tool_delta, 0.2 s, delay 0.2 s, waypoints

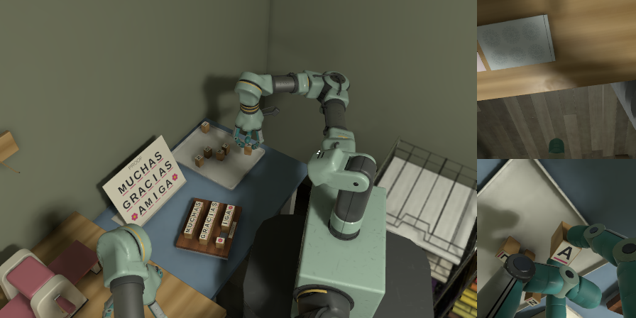R 33 1050 1054, 0 100 0, -23 0 -97, 28, tips 0 27 106, 18 9 147, -17 9 147. L -202 913 412, 0 100 0, 23 0 97, 142, tips 0 82 147, 71 -41 147, -71 -41 147. Base. Camera 1161, 0 73 68, 100 0 0

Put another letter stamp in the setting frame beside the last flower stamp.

R491581499500500414486t500500500i490499496m510499496 L500499500500500500500 B500499500
